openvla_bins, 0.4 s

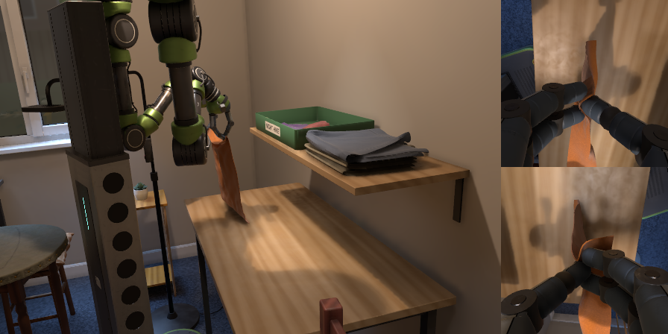R -102 -123 1599, 16 94 29, -92 25 -31, 0, tips 0 -3 146, 12 6 147, -12 2 146. L -185 -174 1802, 16 94 29, 95 -23 22, 0, tips 0 7 143, 12 -6 145, -12 -6 145. Base. Camera 670, -6 -96 -27

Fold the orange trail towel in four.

127 104 121 128 128 128 0 128 128 128 128 128 128 128 128 128 127 104 121 128 128 128 0 128 128 128 128 128 128 128 128 128 128 128 128
